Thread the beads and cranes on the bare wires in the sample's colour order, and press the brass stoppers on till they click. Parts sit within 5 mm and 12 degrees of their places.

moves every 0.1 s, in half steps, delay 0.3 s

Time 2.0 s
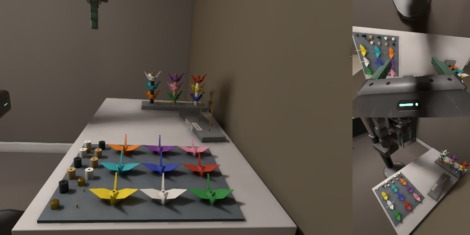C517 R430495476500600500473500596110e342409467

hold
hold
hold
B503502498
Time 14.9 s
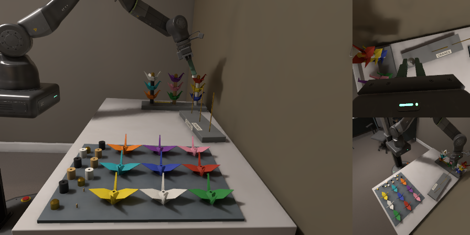C517 R525538548542591499497500400020e422440530

hold
hold
R498504498
R500510498
R500512498
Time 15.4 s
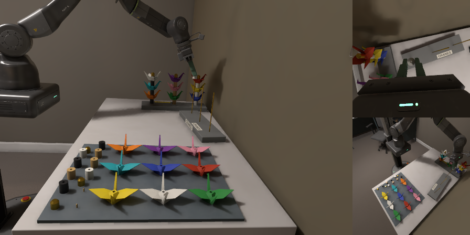C517 R526539548542591499497500400020e422441530

R498512498
R498512498
R498516498
R498524498
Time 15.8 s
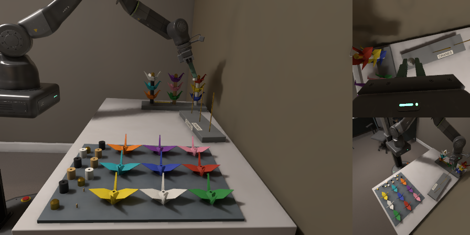C517 R526542548542591499497500400020e423442530

R498534498
R498546498
R500556498
R500566498
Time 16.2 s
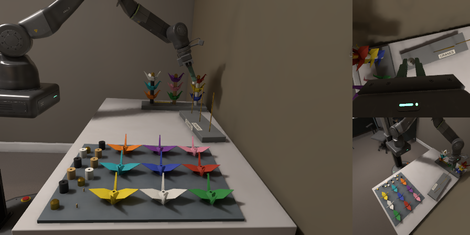C517 R526546548542591499497500400020e425444531

R498574498
R498578498
R498576498
R498570498
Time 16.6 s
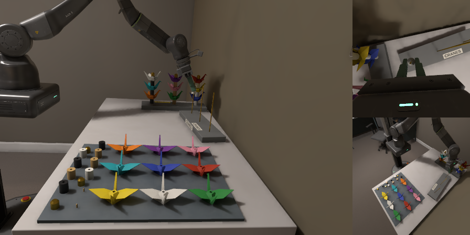C517 R526560548542591499497500400020e429450533

R498560498
R498544498
R498530498
R498518498
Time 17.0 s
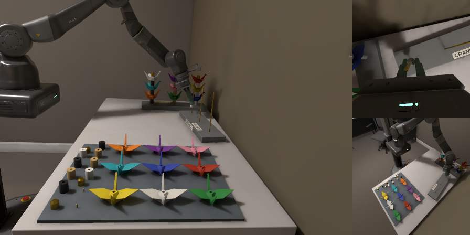C517 R526576547542591499497500400020e434459535

R498510498
hold
hold
R498498500
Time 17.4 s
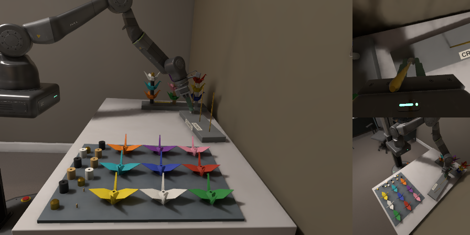C517 R526582547542591499497500400020e436465536

hold
hold
R500498498
R500498498500500500510
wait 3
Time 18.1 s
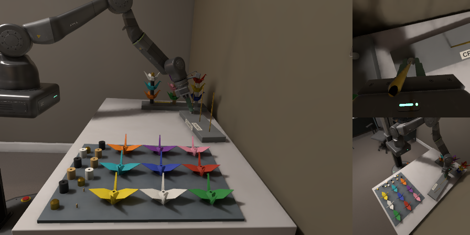C517 R526583548542591499497500400020e437465536

hold
R498498498
R498492498
R498482498
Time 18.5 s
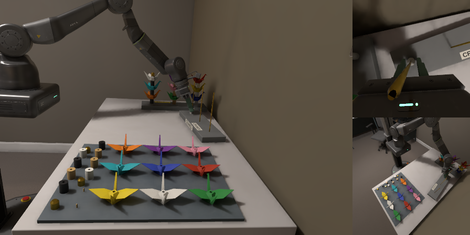C517 R526583548542591499497500400030e437465536

R498462498
R498438498
R498416498
R498400498
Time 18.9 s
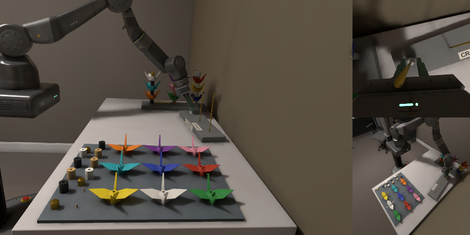C517 R526580547542591499497500400030e436464536

R498390500
R498388500
R493400491500500500503
R485420476500502500500
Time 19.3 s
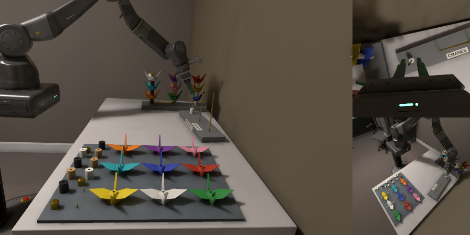C517 R526562547542591499497500400030e431454533

R470446452500508500500
R454474427500516500500
R444498410500522500500
R439512405500528500500
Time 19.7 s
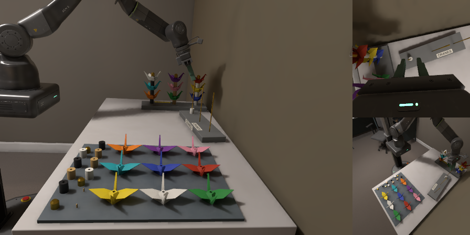C517 R524542544542591498496500400031e423442530

R437520405500530500500
R437522405500532500500
R439522405500532500500
R439522405500530500500
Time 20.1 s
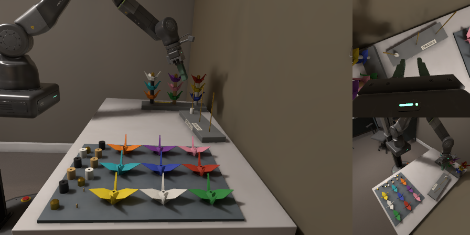C517 R512543526542591491478500402033e417433522

R437522405498530500500
R438522407498532500500
R438522407500532500500
R438522407500530500500
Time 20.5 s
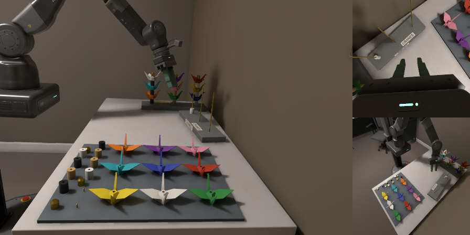C517 R499548505539591482457501410033e414428514

R438522407500530500500
R438522407500530500500
R438522407500532500500
R438522407500532500500
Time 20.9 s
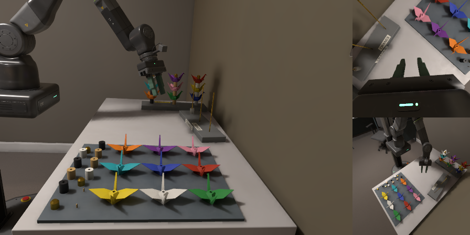C517 R486553485533590474437500422033e413426506

R438522407500530500500
R438522407500530500500
R436522408498530500500
R436522410498530500500
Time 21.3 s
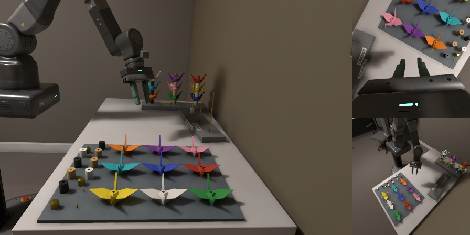C517 R473558465526591467421501439033e414426495

R436522410500532500500
R438524409500532500500
R441526419500526500500
R451526432500520500500
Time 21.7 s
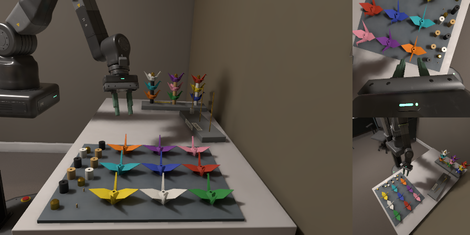C517 R460563445518591462409501458033e414427482

R463524448498514500500
R478522467
R486520484500502500500
R493514495
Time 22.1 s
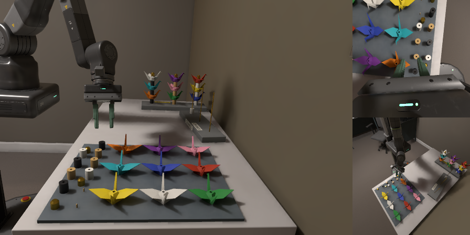C517 R448569428511591460403501475033e414430468

R498506500
R498502502
hold
hold
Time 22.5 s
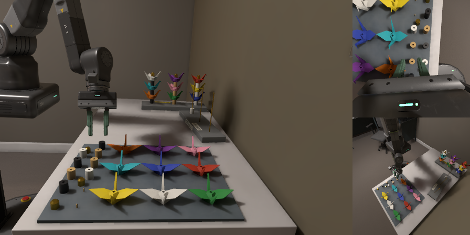C517 R446573425510591459403501477033e414434461

hold
hold
hold
R499498504
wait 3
R498506502
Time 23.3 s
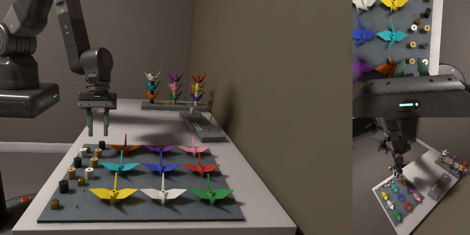C517 R446573425510591459403501477033e415434461

R498516502
R496532502
R496542501
R498544500
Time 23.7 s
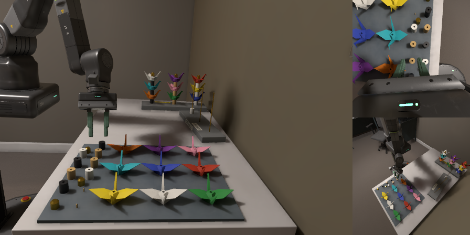C517 R446574425510591459403500477033e415434461

R500538500
R498528502
R498520502
R498514502
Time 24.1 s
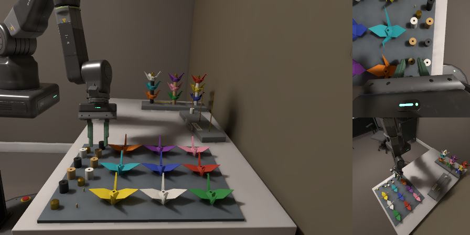C517 R446583425510591459403500477033e419441455

R498508502
hold
hold
R498498500500500500467
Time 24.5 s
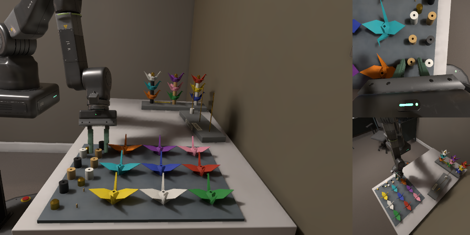C517 R446588425510591459403500477033e421445452

hold
hold
hold
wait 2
R498496502
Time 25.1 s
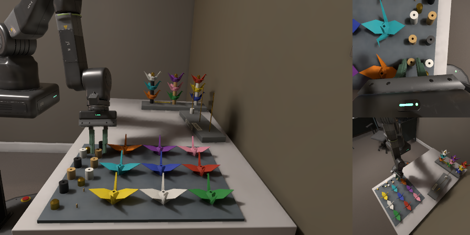C517 R446588425510591459403500477020e422446452

R498486502
R499472504
R503450508
R512432517498496500500
R533426540498486500500
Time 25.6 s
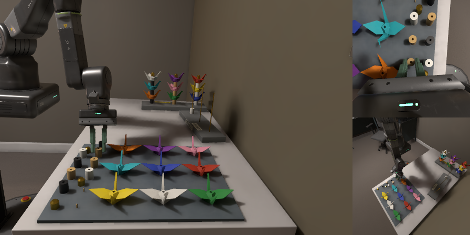C517 R446586425510591459403500477020e421445453

R554432562500476500500
R566444574500470500500
R571456580500466500500
R573462581500464500500
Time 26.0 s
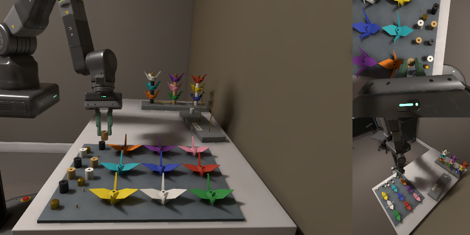C517 R451572431513591460405500470020e417435464

R575464583500462500500
R575466583500462500500
R575464583500462500500
R573464583500464500500
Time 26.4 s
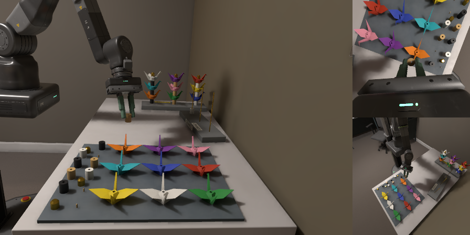C517 R467563448523591464415500447020e416429480

R573464583500464500500
R573464583500462500500
R573464581500462500500
R571464582500462500500
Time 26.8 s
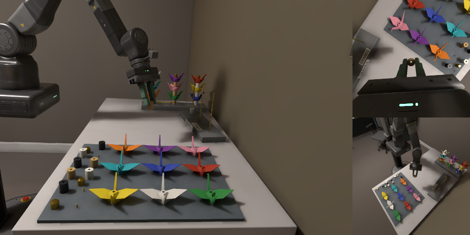C517 R483556466531591472433500426020e416427493

R571466584500462500500
R573466583500464500500
R573464583500464500500
R571464584500462498500
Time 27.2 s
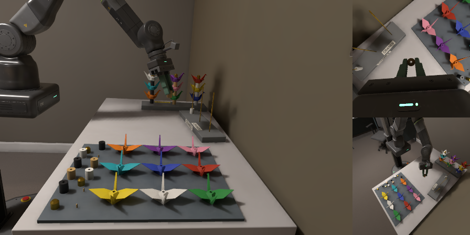C517 R500548484538591481456500410020e416427502

R569466582502464498500
R562470573502470500500
R554478562500476500500
R540486545500486500500
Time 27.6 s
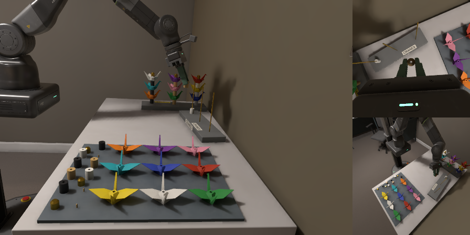C517 R516541502542591492482500402020e418430509

R526494529500494500500
R512500517
R505504507
R500504502
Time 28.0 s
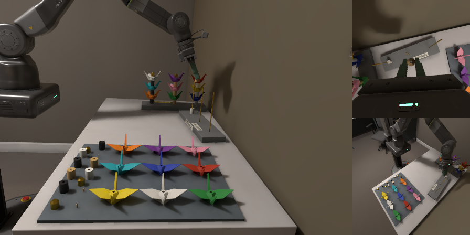C517 R527537514542591498496500400020e423435513

hold
R498498498
hold
hold
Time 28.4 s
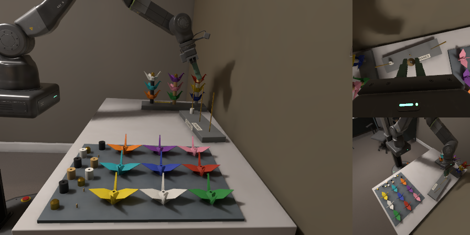C517 R528538516542591498497500400020e424437515

hold
R498498498
R498498496
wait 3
R506498503
R515500504
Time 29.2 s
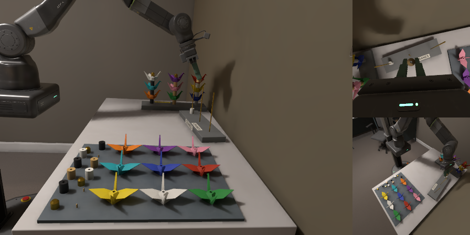C517 R528538516542591498497500400020e424437514

R519502506
R521502507
R515504506
R506504501
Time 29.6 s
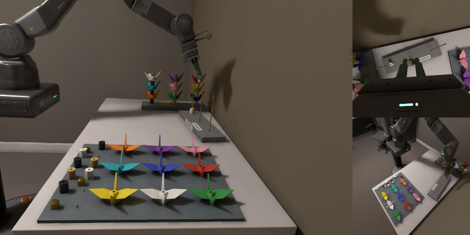C517 R530538516542591498497500400020e425438515

hold
hold
R498498500
hold
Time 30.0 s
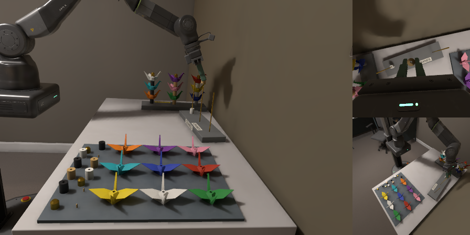C517 R533539517542591498497500400020e428441515

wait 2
R500506498
R500512498
R500514498
R498512498
R498512498
R498514498
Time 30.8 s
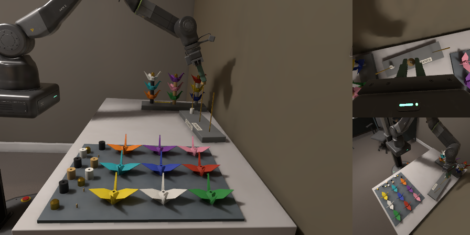C517 R534541517542591498497500400020e428442515

R498522500
R498534500
R498546500
R498556498
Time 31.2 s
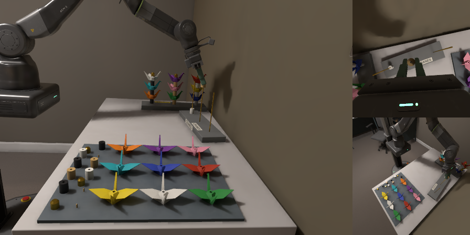C517 R534544517542591498497500400020e429443516

R498566498
R498574498
R498578500
R498578500
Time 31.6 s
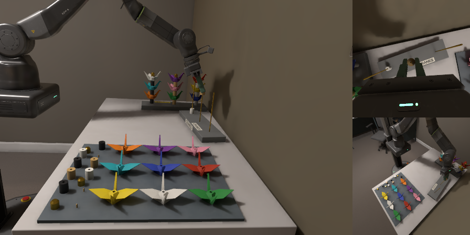C517 R534554517542591498497500400020e433448516

R498572500
R498562498
R498546498
R498530498
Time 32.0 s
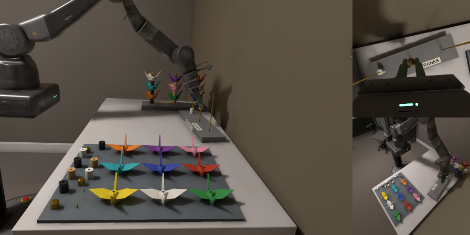C517 R534571517542591498497500400020e439457518

R498516500
R498510500
hold
hold
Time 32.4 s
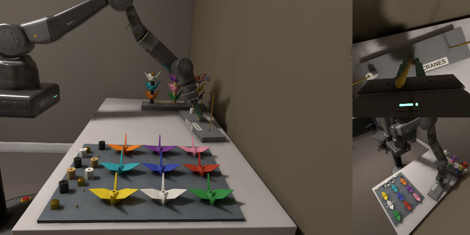C517 R534581517542591498497500400020e442464518

hold
R498498498500500500510
hold
hold
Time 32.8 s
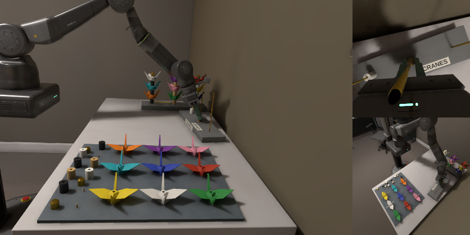C517 R534583517542591498497500400020e443465519

hold
R498494500
R498482500
R498462500
R498440500
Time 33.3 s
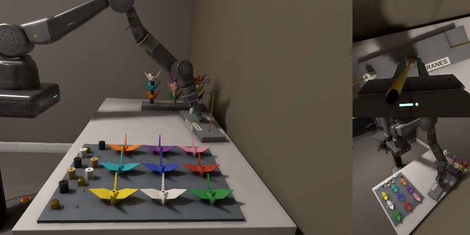C517 R534583517542591498497500400030e443465519

R498418498
R498402498
R500392498
R500390500
